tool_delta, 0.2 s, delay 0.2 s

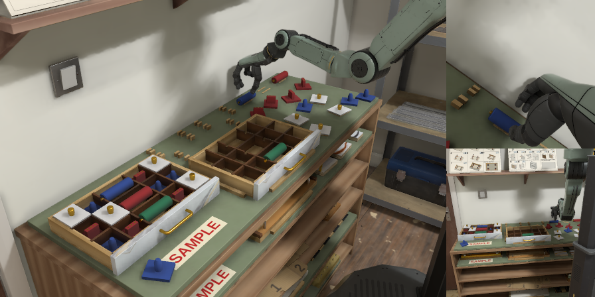R 87 699 1638, -11 99 9, -80 -14 58, 41, tips 19 26 149, 30 86 150, 8 86 150, -13 49 79. Base. Camera 777, 0 51 86, 100 1 0

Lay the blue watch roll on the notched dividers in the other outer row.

R501501501500500500499t500500500i500499500m500499500r500500500 B500500500
